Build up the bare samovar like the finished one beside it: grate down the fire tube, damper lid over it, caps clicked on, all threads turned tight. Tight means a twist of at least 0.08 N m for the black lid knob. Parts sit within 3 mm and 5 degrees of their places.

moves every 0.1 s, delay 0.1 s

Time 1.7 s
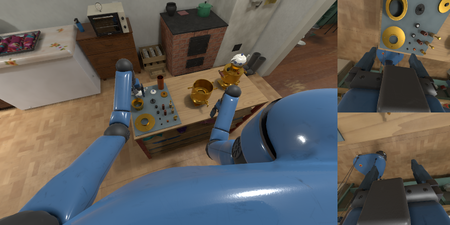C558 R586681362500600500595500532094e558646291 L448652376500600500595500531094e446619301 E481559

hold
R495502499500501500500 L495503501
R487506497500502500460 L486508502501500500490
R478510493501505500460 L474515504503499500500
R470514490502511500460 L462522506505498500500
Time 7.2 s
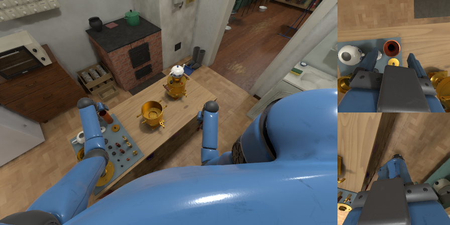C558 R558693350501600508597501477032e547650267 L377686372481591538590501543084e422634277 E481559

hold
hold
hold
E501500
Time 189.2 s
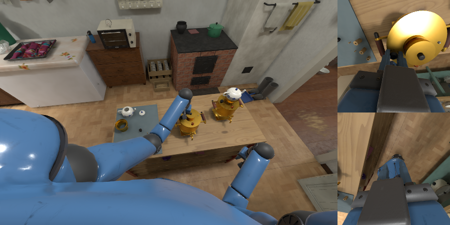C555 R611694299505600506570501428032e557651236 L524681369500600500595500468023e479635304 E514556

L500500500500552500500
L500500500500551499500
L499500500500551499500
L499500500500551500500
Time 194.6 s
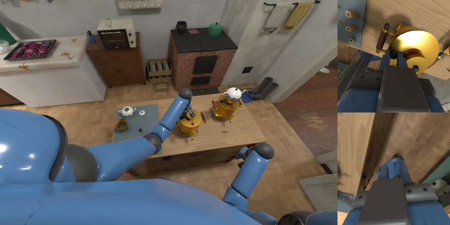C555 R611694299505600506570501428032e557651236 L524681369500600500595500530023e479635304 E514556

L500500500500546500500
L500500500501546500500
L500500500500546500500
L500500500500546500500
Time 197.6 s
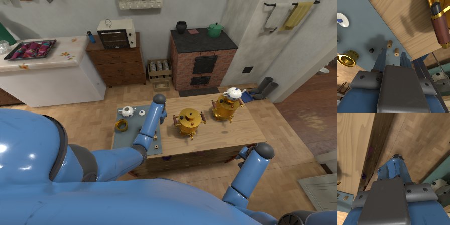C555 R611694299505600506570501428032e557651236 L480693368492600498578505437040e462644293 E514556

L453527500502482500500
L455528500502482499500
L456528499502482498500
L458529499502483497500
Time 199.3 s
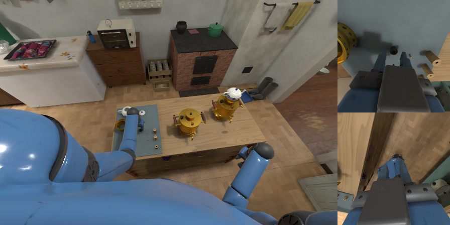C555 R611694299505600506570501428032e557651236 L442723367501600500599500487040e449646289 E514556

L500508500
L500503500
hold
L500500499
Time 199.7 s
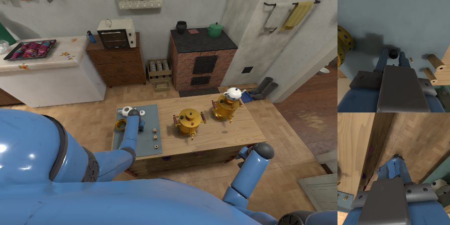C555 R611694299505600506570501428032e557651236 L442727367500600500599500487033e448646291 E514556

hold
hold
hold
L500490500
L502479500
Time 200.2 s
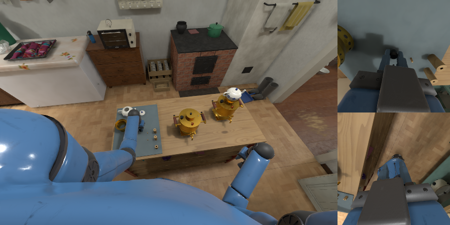C555 R611694299505600506570501428032e557651236 L442727367500600500599500487023e449646290 E514556

L510469504500498500500
L519462508500496500500
L527460511500495500500
L532462511499494500500
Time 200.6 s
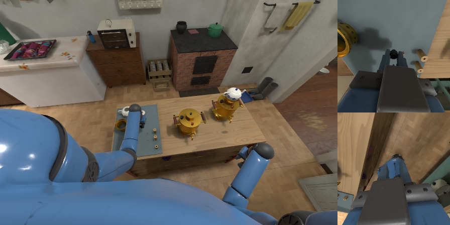C555 R611694299505600506570501428032e557651236 L448712370499600501600501491023e450646289 E514556

L535464511500492499500
L536465510500491499500
L538467509500491500500
L539469508500490500500
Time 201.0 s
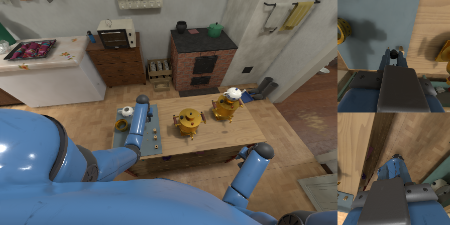C555 R611694299505600506570500428032e557651236 L463696374500600501600500503023e454645294 E514556

L541469507501489499500
L542470506501489499500
L543473504501488499500
L544473503501487499500
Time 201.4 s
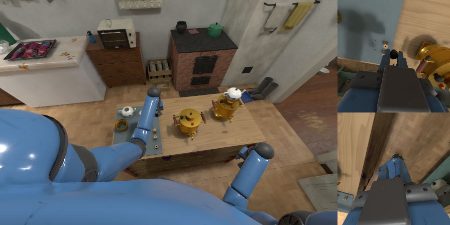C555 R611694299505600506570501428032e557651236 L482683377500600502598500520023e460642300 E514556

L545474502500486499500
L545476501500486499500
L546478499501486499500
L547479498501485499500
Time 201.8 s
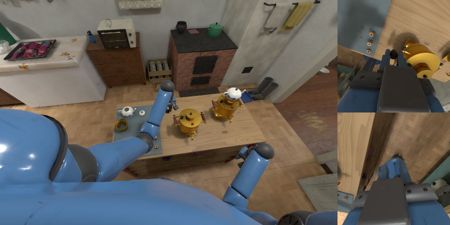C555 R611694299505600506570500428032e557651236 L502672377500600503592499540023e469637305 E514556

L547481497500483498500
L548482496499483498500
L547485496499483499500
L546488495499482500500
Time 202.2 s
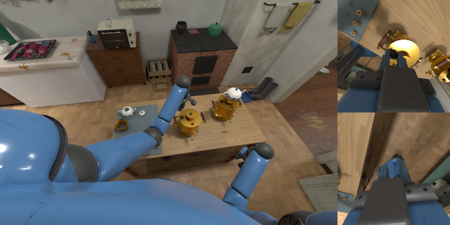C555 R611694299505600506570501428032e557651236 L523664376501600503579497562023e480631310 E514556

L544493495499482500500
L542497495499482500500
L540504495499482500500
L537511496500483500500
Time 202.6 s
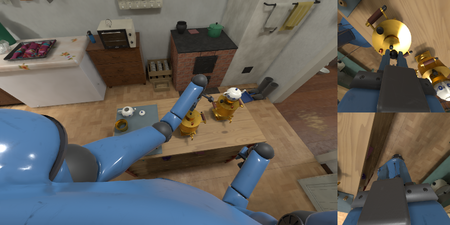C555 R611694299505600506570501428032e557651236 L542662374500600501559499581023e492623313 E514556

L531523498500485500500
L523532500500487500500
L512530502500492499500
L504522502500497499500
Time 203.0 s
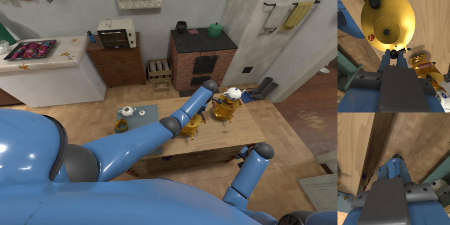C555 R611694299505600506570501428032e556651236 L554671373499600500541501591023e500615315 E514556

L500512501
L499504500
hold
hold
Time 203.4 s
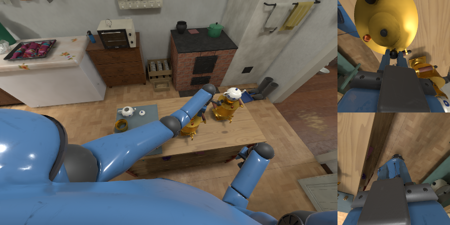C555 R611694299505600506570501428032e557651236 L555677373499600500539500592023e501614315 E514556

hold
L500500500
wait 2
L500501501500499500500
L499503503501498500500
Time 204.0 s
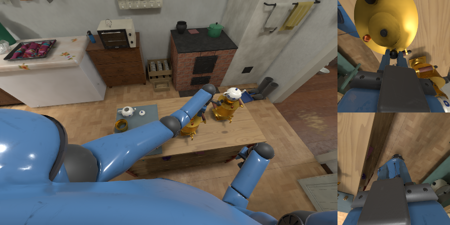C555 R611694299505600506570501428032e557651236 L555677373499600500539500592023e501614315 E514556

L499506503
L500508501
L500505500
hold
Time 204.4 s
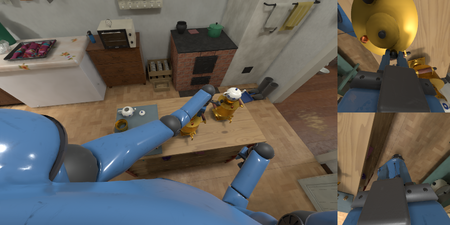C555 R611694299505600506570501428032e557651236 L555679374499600501537500593023e501613316 E514556

L500503499
hold
hold
L500501502
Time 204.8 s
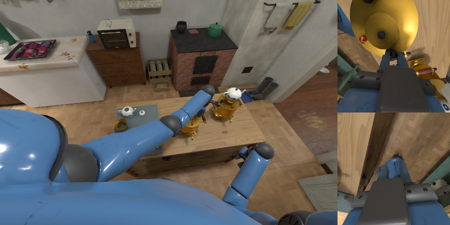C555 R611694299505600506570501428032e557651236 L555680374499600501537499593023e501613315 E514556

L501501504499504499500
L500501504499522499500
L500501502500542500500
L500501502500552500500
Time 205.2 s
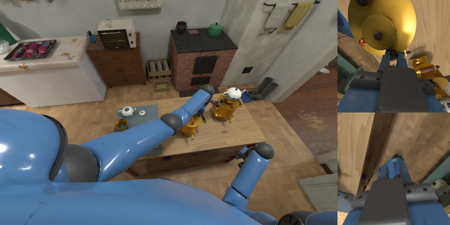C555 R611694299505600506570501428032e557651236 L555680376500600500550500586023e501612317 E514556

L500501501500554500500
L500501501500554500500
L499501501500553501500
L499501501501554500500
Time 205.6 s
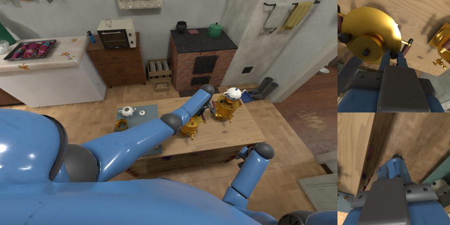C555 R611694299505600506570501428032e557651236 L555680375500600500597500525023e502611317 E514556

L499501501500554500500
L499501501500553501500
L499501501500553500500
L499501501500553500500
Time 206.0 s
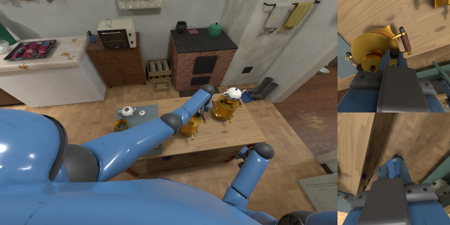C555 R611694299505600506570501428032e557651236 L555680375500600500584500446023e502611317 E514556

L499501501501553500500
L499501501501553500500
L499501501500553501500
L499501501500553501500
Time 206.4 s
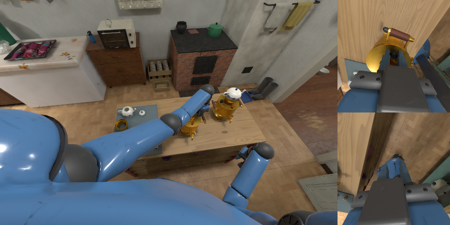C555 R611694299505600506570501428032e557651236 L555680375500600500519500402023e501612317 E514556

L500501501500554500500
L500501501500554500500
L500501501500553500500
L500501501500553500500
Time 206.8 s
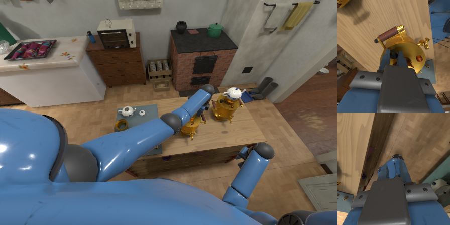C555 R611694299505600506570501428032e557651236 L555680376500600500450500413023e502611317 E514556

L500501501500553500500
L500501501500553500500
L500501501500553500500
L500501501500553500500
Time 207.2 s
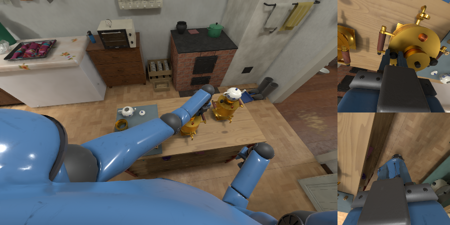C555 R611694299505600506570501428032e557651236 L555680376500600500401500486023e502611317 E514556

L500502501500550500500
L501501500500531500500
L501501500500511500500
hold
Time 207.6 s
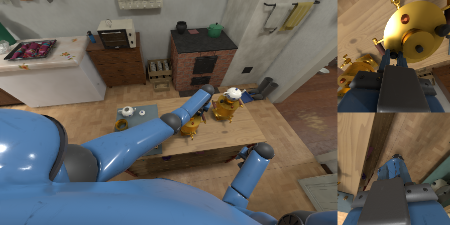C555 R611694299505600506570501428032e557651236 L555680376500600500414500551023e502611317 E514556

hold
L501501500500499500510
L501501500500499500507
hold
hold
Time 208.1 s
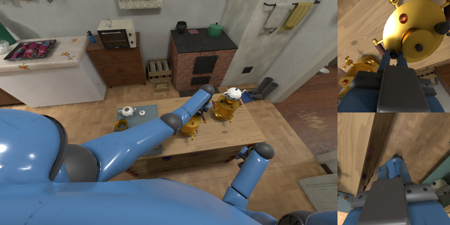C555 R611694299505600506570501428032e557651236 L555680376500600500415500552023e502611317 E514556

hold
hold
L500499500500496500500
L499499500500478500500
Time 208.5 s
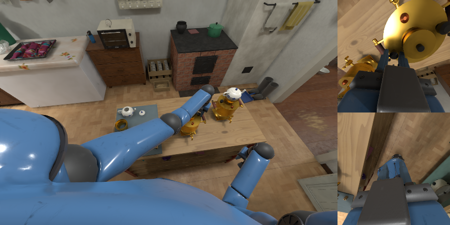C555 R611694299505600506570501428032e556651236 L555681375500600500414500551030e501611317 E514556

L499500500500459500500
L500500500500450500500
L500500500501449500500
L500500500501449500500
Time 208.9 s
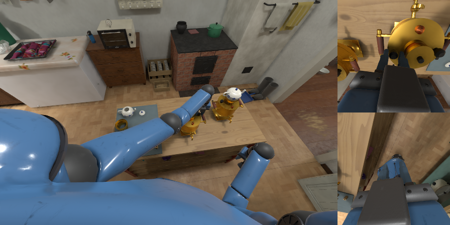C555 R611694299505600506570501428032e557651236 L555681376500600500400500492030e502611317 E514556

L500500499500449500500
L500499500500449500500
L500499500500448500500
L500499500500448500500
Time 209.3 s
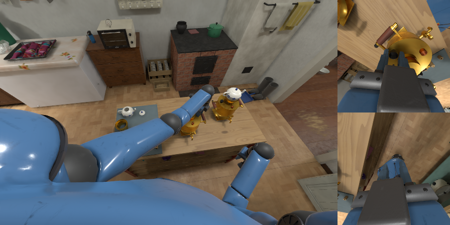C555 R611694299505600506570501428032e557651236 L555681376500600500435500424030e502611317 E514556

L500500499500449500500
L500500499500449500500
L500499500500449500500
L500499500500448499500
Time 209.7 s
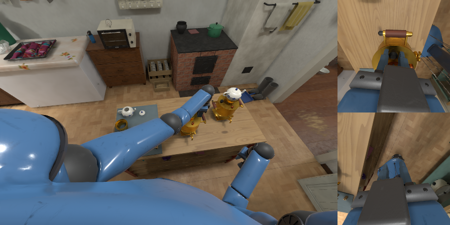C555 R611694299505600506570501428032e557651236 L555681375500600500507500400030e502611317 E514556

L499500500500448499500
L499500500500449500500
L500499500500449500500
L500499500500449500500
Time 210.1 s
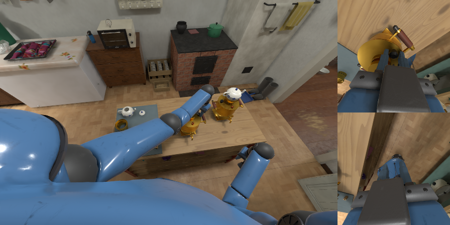C555 R611694299505600506570501428032e557651236 L555681376500600500576500434030e501612317 E514556

L500500499500449500500
L500500500500448500500
L500500500500448500500
L500499500500449500500
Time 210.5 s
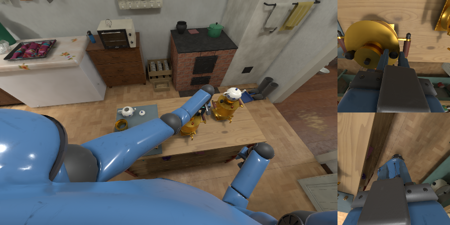C555 R611694299505600506570501428032e557651236 L555681375500600500600500498030e501611317 E514556

L500499500500449500500
L500499500500449500500
L500500500500448500500
L500500499501448500500
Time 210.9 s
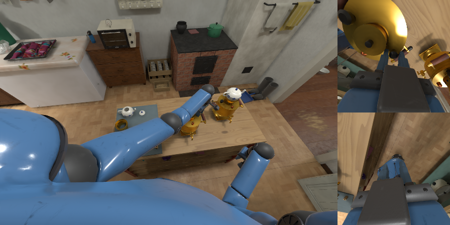C555 R611694299505600506570501428032e557651236 L555680376500600500565500576030e502611317 E514556

L500500499501449500500
L499500499500449500500
L500499500500449499500
L500499500500449499500
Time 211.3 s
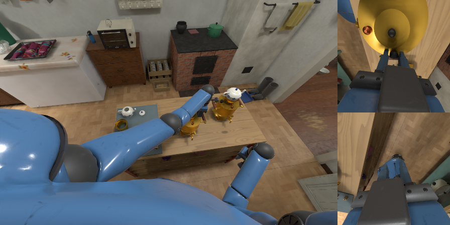C555 R611694299505600506570501428032e557651236 L555680375500600500493500600030e502611317 E514556

L500500500500452500500
L500500500500470500500
L500499500500490500500
hold
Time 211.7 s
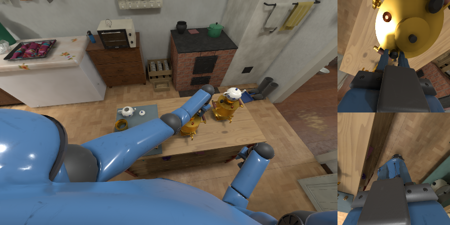C555 R611694299505600506570501428032e557651236 L555680375500600500441500581030e501612317 E514556

L500500500500500500470
L500500500
hold
hold
hold
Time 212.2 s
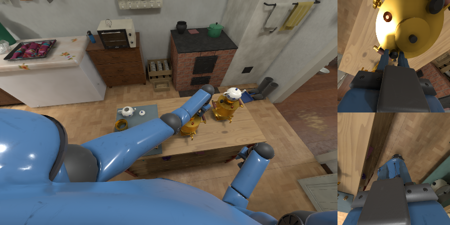C555 R611694299505600506570501428032e557651236 L555680375500600500441500581024e501611317 E514556

hold
L500500500500504500500
L500500500500522500500
L500500500500541500500
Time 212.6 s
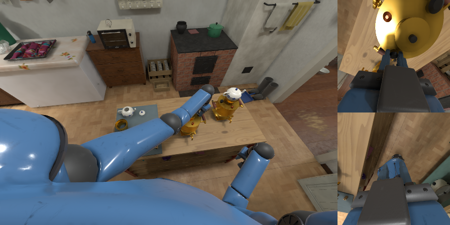C555 R611694299505600506570501428032e557651236 L555680375500600500443500582023e502611317 E514556

L500500500500549500500
L500500500500551500500
L500500500500551500500
L500500500500552500500
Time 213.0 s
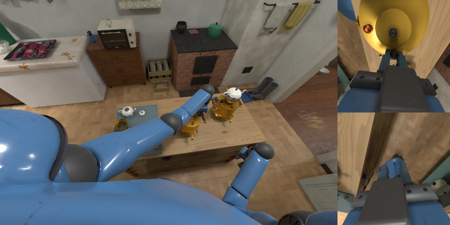C555 R611694299505600506570501428032e557651236 L555680375500600500508500600023e502611317 E514556

L500500500500552500500
L500500500500551500500
L500500500500551500500
L500500500500551500500
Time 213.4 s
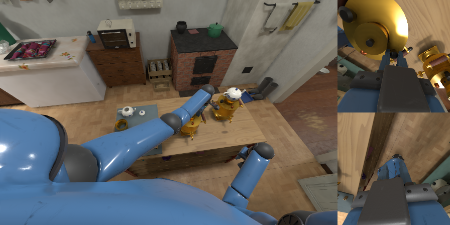C555 R611694299505600506570501428032e557651236 L555680375500600500570500572023e502611317 E514556

L500500500500552500500
L500500500500552500500
L500500500500551500500
L500500500500551500500
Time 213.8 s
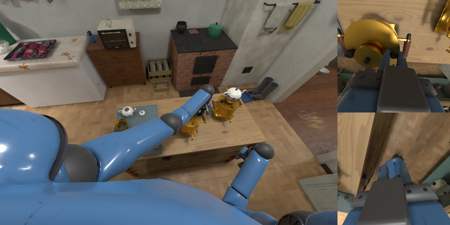C555 R611694299505600506570501428032e557651236 L555681375500600500600500492023e502611317 E514556

L500500500500551500500
L500500500500551500500
L500500500500552500500
L500500500500552500500
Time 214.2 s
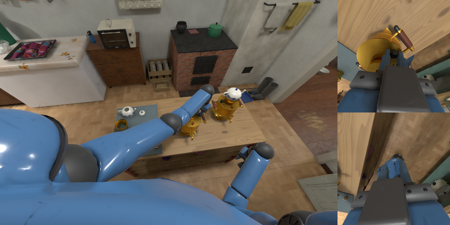C555 R611694299505600506570501428032e557651236 L555681375500600500572500431023e501611317 E514556

L500500500500551500500
L500500500500551500500
L500500500500551500500
L500500499500551500500
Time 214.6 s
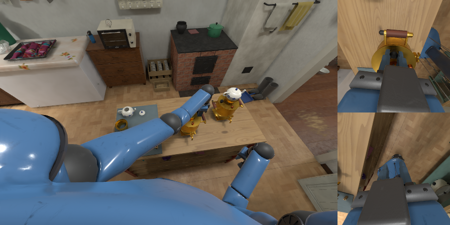C555 R611694299505600506570501428032e557651236 L555681376500600500502500400023e501611317 E514556

L500500499500552500500
L500500500500552500500
L500500500500551500500
L500500500500551500500
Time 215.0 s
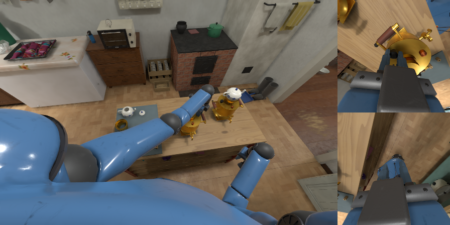C555 R611694299505600506570501428032e557651236 L555681375500600500424500435023e502611317 E514556

L500500500500551500500
L500500500500551500500
L500500500500551500500
L499500500500548500500
